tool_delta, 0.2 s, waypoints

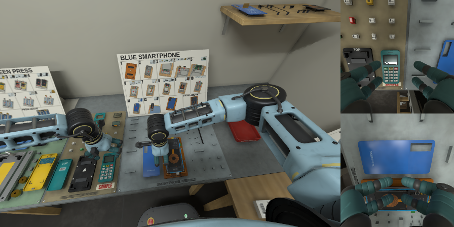R -40 564 228, 0 100 0, -12 0 99, 14, tips 19 -15 110, 19 15 109, -19 14 109, -19 -15 109. L -261 525 219, 0 100 0, 99 0 12, 61, tips 19 38 120, 19 -38 120, -19 -38 120, -19 38 120. Base. Head -8 50. Camera 600, 0 77 64, 100 0 0

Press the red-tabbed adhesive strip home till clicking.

R500500501500500500499i500501500m500500500r500500500 L500500500500500500501t500500500i500500500m500500500r500500500 B500500500
